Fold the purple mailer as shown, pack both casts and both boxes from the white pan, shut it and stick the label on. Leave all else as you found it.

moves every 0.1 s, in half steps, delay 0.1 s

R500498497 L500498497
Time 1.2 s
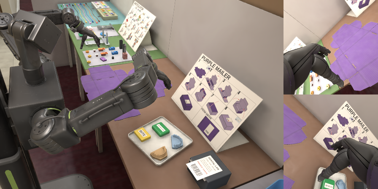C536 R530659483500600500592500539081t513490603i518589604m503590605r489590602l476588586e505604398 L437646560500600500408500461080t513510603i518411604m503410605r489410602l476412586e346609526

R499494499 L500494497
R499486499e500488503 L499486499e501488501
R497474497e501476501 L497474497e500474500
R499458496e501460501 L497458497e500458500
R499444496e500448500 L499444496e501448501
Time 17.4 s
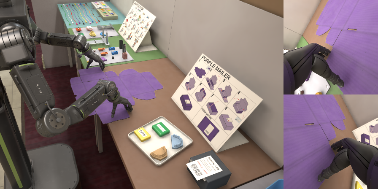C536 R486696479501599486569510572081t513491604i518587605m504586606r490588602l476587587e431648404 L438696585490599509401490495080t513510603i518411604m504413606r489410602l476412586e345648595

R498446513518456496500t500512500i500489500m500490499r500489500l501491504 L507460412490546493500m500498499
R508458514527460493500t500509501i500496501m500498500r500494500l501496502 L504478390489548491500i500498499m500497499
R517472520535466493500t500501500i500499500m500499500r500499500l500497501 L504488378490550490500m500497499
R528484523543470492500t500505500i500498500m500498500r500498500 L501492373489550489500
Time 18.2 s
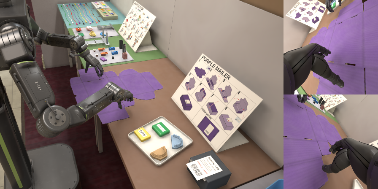C536 R491687486508598521536478591048t513512604i518571605m504573605r490575602l477573592e434641399 L440689552503600501411502545080t513511603i517412605m504410605r489410602l476412586e351651592

R537496520547476488500 L496498378489548491500
R535496519547476488500 L496514392490544490500
R535496519547474488500 L494534411492536491500
R534498520547474488500 L494542442494524494500
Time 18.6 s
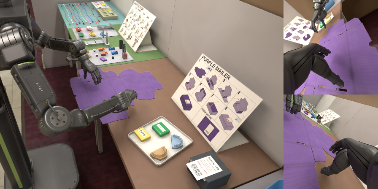C536 R497687490508589544522455586057t513505605i518574605m504575605r490574602l477573592e433647406 L439690534507600495425508565080t513511603i517412604m504410605r489410602l476412586e356654588

R531502520547474488500 L495538469
R525518526543478489500 L497532489
R515536530534482492500 L499528496
R502536537523488495500
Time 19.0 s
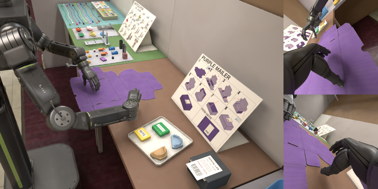C536 R502688494505576565508435575057t513505605i518574605m504575605r490574602l477573592e435653420 L439696528508599492430511571080t513511603i517412604m504410605r489410602l476412586e356656586

R488524542 L497510500
R480510548
R474500551 L500500503500502500500
R480496539 L518484516503506503500
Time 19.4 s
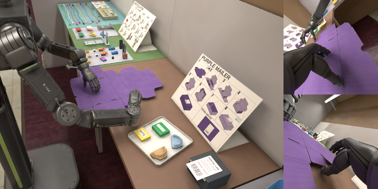C536 R501692500504571571504429570057t513505605i518574605m504575605r490574602l477573592e436656426 L439698528508599492430511571080t512511603i517412604m504410605r489410602l476412586e356656585

R486494525 L541468533506510506500
L560466553507514507500t500499500
R496496504 L573476566510516507500
R499496501 L577490576511518509500
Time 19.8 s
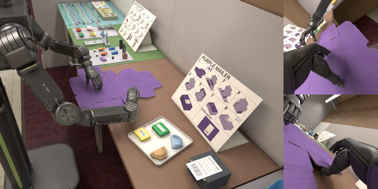C536 R499691505504571571504429571058t513504605i518574605m504575605r490574602l477573592e435656427 L445694533505600495434507575080t513510603i517412604m504410605r489410602l476412586e365653588

R497494500 L574500573510516507500
R497494500 L553510554507512507500
R497494500t500501500 L531518531
R497494500 L510526513
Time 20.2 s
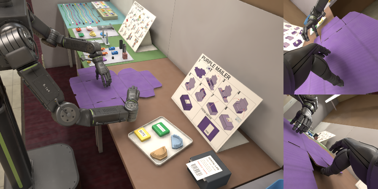C536 R499691505504571571504429571058t513504605i518574605m504575605r490574602l477573592e435656426 L456695544500600499440500580080t513510603i517412604m504410605r489410602l476412586e375649589

R496488504 L503526503501500499500
R487468521 L499522501
R480444542t500501499
R468436565
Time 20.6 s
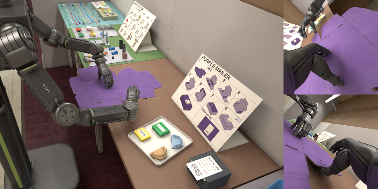C536 R498688506504571571504429571058t512503605i518574605m504575605r490574602l477573592e434656426 L457698544500600499440501580080t513510603i517412604m504411604r489410602l476412586e375650589

R462440582t500502500 L497508500m499500501
R457464593t501502500e500506520
R455490597 Lm499500502
R458520589t501503500
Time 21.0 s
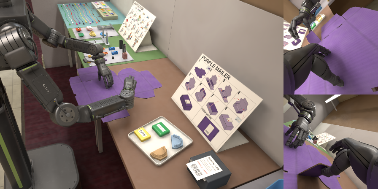C536 R492680518504571570504430571058t512504604i518574605m504575605r490574602l477574592e434657428 L457698544501600499440501580080t513510603i517412604m504411604r489410602l476412586e375650588

R464544577
R471556559t501501501
R480558542 Lm499499501
R487544524 Lm498499501
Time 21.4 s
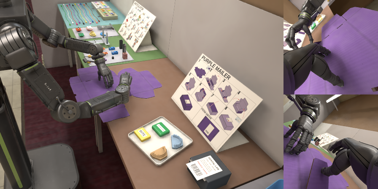C536 R487686530504571571504429571056t512505604i518574605m504575605r490574602l477574592e432660436 L457698545501600499440502580080t513510603i517412604m504411605r489410602l476412586e374650589

hold
hold
Rt501498500
Rt501496500
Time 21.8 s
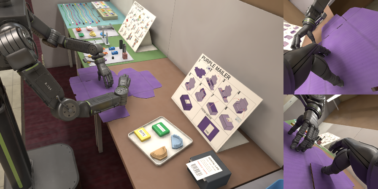C536 R486690532504571571504429571053t512508605i518574605m504575605r490574602l477574592e431660438 L456698544501600499440502580080t513510603i517412604m503411605r489410602l476412586e374650589

Rt501495500
Rt501494500
Rt501493500
Rt501492500 Lm499498501
hold
R494496497t501488499i500503500m500503500r500503500l500505498 L499502501501498501500t500491501i500504501m500503500r500504500l500503502
R476466487t501480498i500509500m500508500r500509500l500507497 L500478503494496494500t500490502i500509501m500509500r500510500l500507504
R454442478497500500500t502474495i500511500m500513500r500511500l500511495 L500456508487492487500t500491501i500512500m500512499r500512500l500509504
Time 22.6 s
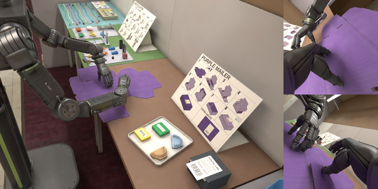C536 R486690532504571570504430571056t512507605i518576606m504576605r490576602l477576591e431661437 L457698545502600498440502580080t513507604i517415605m504411605r490412602l476413587e374650589

R432438474487498498500t502473492i500510499m500512500r500513500e498482409 L497442520480488480500t499493501m500511500r500511500l501509504
R417454475476494498500t501483492i500507499 L495444535478488477500t499495500i500501499m500504500r500505500l500503501
R413478479466490500500t502492496l499506497 L495462555476488476500t500498500i500501500r500504500l500503501
R411498483460488500500t500506503 L499478571476488476500t501482500i500510501m500505500
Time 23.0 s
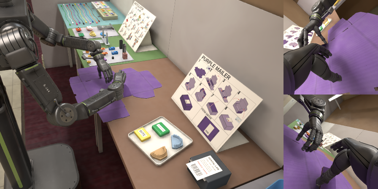C536 R476682528504576564503435576081t514478598i518587605m504589605r489590602l477584588e432657423 L457690548512599489437516576062t512498605i517424605m504423605r490424602l477422591e367649593

R411508483456488501500t500511506 L500490581476486476500t500498500i500503500m500503500
R410514482455488499500 L502494585475486474500t500487500i500507500m500504500
R410514479455490499500t498507503 L499494585475486474500t500507500i500496500m499500500
R411516478455490499500 L498494586475486474500i500497500m499500500
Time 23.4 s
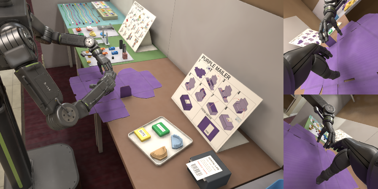C536 R463684526500589545497455589081t514487602i518589604m504589605r489590602l476588586e435653417 L458688559525594477435534568048t513489605i517430605m504426605r490426602l477427592e359648594

R413518476453490498500 L498494586476486476500m500499500
R417524478455490499500 L498496586476486476500
R428540481460492500500 L498496586476486476500
R442552484469494500500 L498498586475486474500
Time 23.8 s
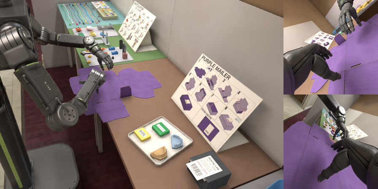C536 R449687522499597523492477597081t513489603i518589604m504589605r489590602l476588586e435653418 L458687573539586468436551558057t513496605i517426606m503426605r490426602l477427592e355650592

R463550488480496500500 L498498583475488474500
R480542491 L499506576478488474500
R493534496 L502524557483490480500
R497526497 L505538531486492486500
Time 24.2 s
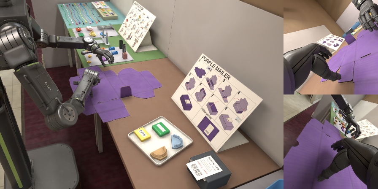C536 R443695520499599512490488599081t513489603i518589604m504589605r489590602l476588586e433655419 L458687585552575460441566546057t513496605i517426606m503425605r490426602l477426592e357654588

R499518499 L511534500
L517520475
L522508456
R506496500499498499500 L522500451
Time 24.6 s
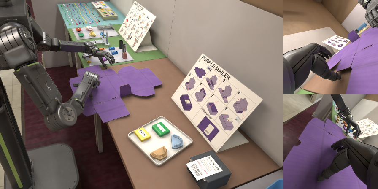C536 R443698520499599511490489599081t513489603i518589604m504589605r489590602l476588586e432655419 L460691586557571458443571541057t513496605i517426606m503425605r490426602l477426592e361656584

R528478506496492499500 L517496461
R556466512492488497500
R583468514489484497500 L503494489t500499499
R600480514487484498500
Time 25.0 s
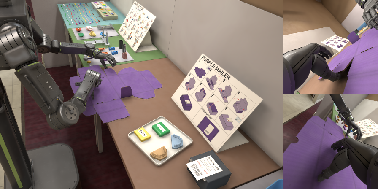C536 R448695521499600508486492599081t513489603i518589604m504589605r489590602l476588586e438653423 L463691581557571458443571542058t513497605i517426606m503425605r490426602l477426592e361657583

R609494511487484498500 L499494496
R599504510487486498500
R569512505 L500494497t500499500
R537520503496494499500 L500494497
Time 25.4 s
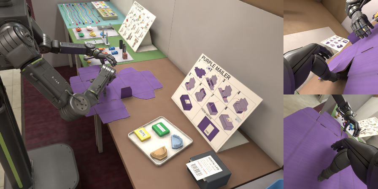C536 R464694522499600501478499597081t513489603i518589604m504589605r489590602l476588586e446648431 L463691580557571458443571541058t513496604i517426606m503425605r490426602l477426592e361657583

R513526499 L499492499
R503526497 L500484492
R500520497 L510462473
L520442452
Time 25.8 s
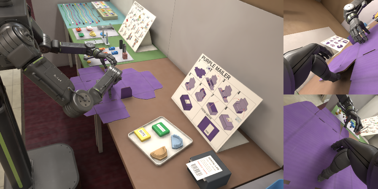C536 R467697523500600500476500597081t513489603i518589604m504590605r489590602l476588586e446649433 L463689580557571458443571541058t512496604i517426606m503425605r490426602l477426592e360657583

L533436431e499496507
Rm499500501 L539446417t500498501
L545470406
Rm498499501 L546496404t501498501
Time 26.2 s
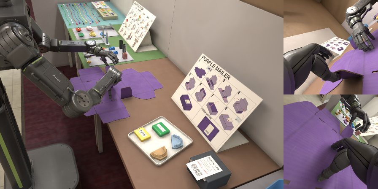C536 R467698523500600502476498597081t513489603i518589604m504590604r489590602l476588586e446649432 L468681570557571458442570542058t512496604i517426606m503425605r490426602l477426592e361657584

L542524411t501498500
L535546424
Rm498499502 L526558444
L517556461
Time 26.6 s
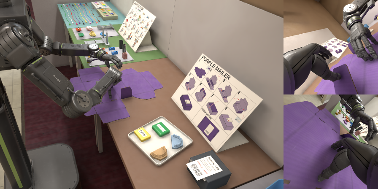C536 R467698523500600502476498597081t513489603i518589604m504590604r489590602l476588586e446649432 L475684557557571458443571542057t512495605i517426606m503425605r490426602l477425592e366660577

L510540479t501499500
hold
Lt501500500
L499504499t501502500
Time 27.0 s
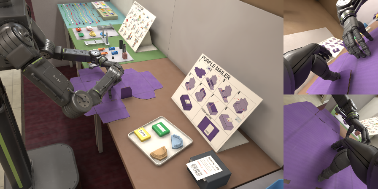C536 R467698523500600502476498597081t513489603i518589604m504590605r489590602l476588586e446649432 L476690553557571458443571542054t513493604i517426606m503425605r490426602l477425592e368661573

Rm498499501
Lt501504500
L494492497503498500500
Rt501500500 L475460494504496501500t501505500e460490533
Rm497499501 L448434490508494503500t501505500
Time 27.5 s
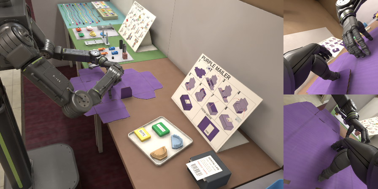C536 R467698523500600502476498597081t512489603i518589604m504590605r489590602l476588586e446649432 L476690553557571459442570542055t513494604i517426606m503425605r490426602l477425592e367661574

L415432476511492506500t501504500
L392450461513492504500
L376472448511492506500t500501500
Rt500501500 L371486442511492506500t499499500
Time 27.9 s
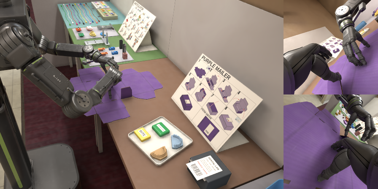C536 R467698523500600502475498597081t513489603i518589604m503590605r489590602l476588586e446649432 L464681550556575466438566544060t514498605i517426606m503425605r490426602l477425592e351656585

L368494439510494504500t499498500e381474510
L368496439511494503500
Rm498498502 L369498438511494503500
L372504438513492504500t500499500
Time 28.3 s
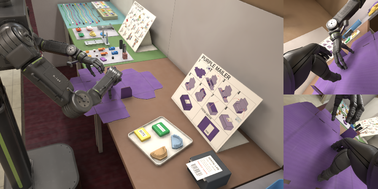C536 R467698523500600502475498597081t513490603i518589604m503590605r489590602l476588586e446649432 L444680541556579474435561545058t513497604i517426606m503425605r490426602l477425592e332654584

L375516435513492507500
L381530429513490507500
L391548422514490509500
L406564424513492507500
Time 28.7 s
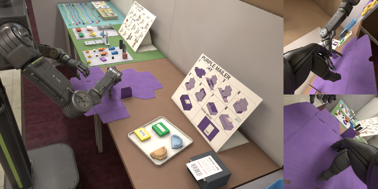C536 R467697523500600502476498597081t513490603i518589604m503590606r489590602l476588586e446649432 L424683531555582481431556546058t513496604i517426606m503425605r490426602l477425592e313652569

Rm498498501 L434588438511494506500
Rt500499500 L465598461
L497580486
L521550504
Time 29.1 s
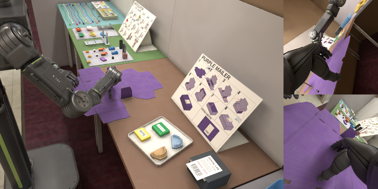C536 R467698522500600502476498597081t513489603i518589604m503590606r489590602l476588586e446649433 L414696522553584488428552546058t513496604i517426606m503425605r490426602l477425592e308652561

L534524515501500501500
L537502517
Rm498498500 L530474513500506506500e518514499
L527448510498510510500e516510502
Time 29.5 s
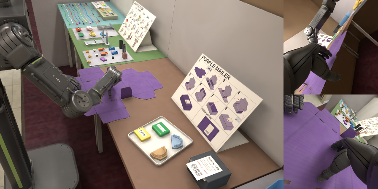C536 R467698523500600502476498597081t513489603i518589604m503590605r489590602l476588586e446649432 L419700523553584488428551547058t513496604i517426606m503425605r490426602l477425592e312655562

L527424510497516514500e527512513
Rt500501500m499498501 L537414515497520517500e549518530
L551416520496524521500t498497500e579524549
L568424526495528524500t497494501e610526563
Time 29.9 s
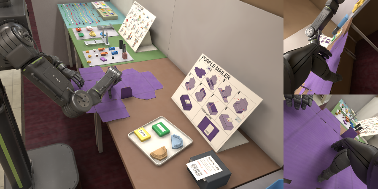C536 R467697523500600502476499597081t512489603i518589604m501590604r489590602l476588586e447649433 L423689525545588483428547552062t516501604i517426606m503425605r490426602l477425592e318657565

Rm501498502 L582444532497530525500t494492501e635522572
Rm502497502 L592464536497528523500t492490501
Rm503497502 L591488539498520516500t491488500
Rm503496502 L584506538t492489500
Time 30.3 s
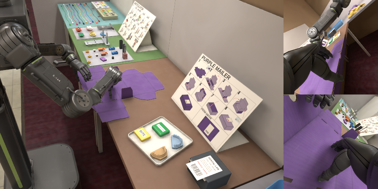C536 R468698523500600502476498597081t512489603i518589604m500591605r489590602l476588586e446649433 L434682529530592476431539561061t515500605i517426606m503425605r490426602l477425592e338660575

Rm504496502 L575524533t493490500
L561532528
Rm505495502 L539528517t494493499
L514510506
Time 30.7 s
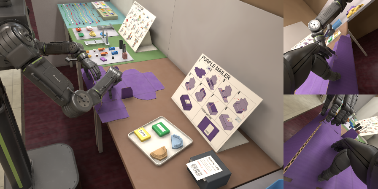C536 R468698523500600502477498597081t513489603i518589604m500591605r489590602l476588586e446649433 L445685534527593474432537563055t513494605i517426606m503425605r490426602l477425592e348661577

Rm505495502 L476484490t494496499
Rm506495502 L448466478499502499500
L434468481493504493500t495499500
Rm504494501 L432478491487508487500t497500500
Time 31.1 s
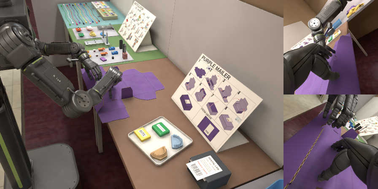C536 R468698523500600502477498597081t513489603i518589604m504591605r489590602l476588586e446649432 L442683533527593474432538563052t510491604i517426606m503425605r490426602l477425592e343660578

L435488502483512483500t498501500e429472522
L439496512482512481500t499503500
Rm501494502 L440502525482510484500t500503500
L442508538482506484500t501504500
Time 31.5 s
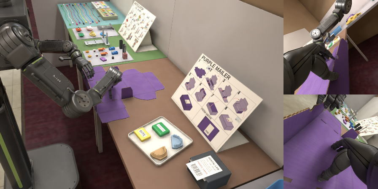C536 R468698523500600502476498597081t513489603i518589604m505590605r489590602l476588586e446649432 L432680533533588465440548563053t509492604i517426606m503425605r490426602l477425592e332655581

L440512547483504486500t502503500
Rm500494502 L437518559482504484500t503503500
L430524580479506481500
L431526590478504480500t502501500
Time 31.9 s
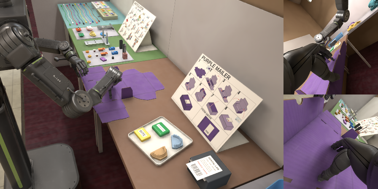C536 R468698523500600502476498597081t513489603i518589604m505590605r489590602l476588586e446649432 L423682540539581456445559560057t511495604i517426606m503425605r490426602l477425592e321650582

Rm499495502 L447520572483502483500
hold
Rm499495502
hold
